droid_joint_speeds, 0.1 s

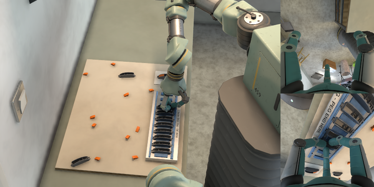R joints 80 78 -121 143 -153 77 -104, 265 -328 860, 10 3 -99, 92 -39 9, 12, tips 0 -12 130, 14 5 132, -15 5 132. L joints 107 47 -98 92 -117 116 -84, 522 292 1106, 0 0 -100, 0 -100 0, 142, tips 0 82 147, 71 -41 147, -71 -41 147. Torso joints 420. Base. Camera 722 750 2113, -21 -67 -71, -95 31 -1

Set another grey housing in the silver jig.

[0.00, 0.00, 0.00, 0.00, 0.00, 0.00, 0.00, 1.00, 0.000, -0.015, 0.014, 0.031, 0.017, 0.011, -0.024, 0.013, 0.017, 0.00, 0.00, 0.00, 0.00, 0.00, 0.00, 0.00, 0.00, 0.000, 0.000, 0.000, 0.000, 0.000, 0.000, 0.000, 0.000, 0.000, 0.000, 0.000, 0.000, 0.00]
